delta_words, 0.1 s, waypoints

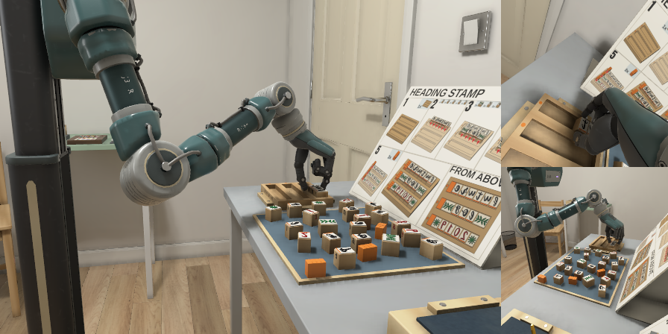R 150 225 897, 0 100 3, 98 0 19, 16, tips 15 25 124, 15 69 126, 7 42 70, -10 40 61, -22 40 54. Base. Camera 263, 0 20 98, 100 0 0

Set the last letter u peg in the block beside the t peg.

R up 8 tipaway 0 open 1t500499500i500499500m500501504r500500502l501500505 B500500500
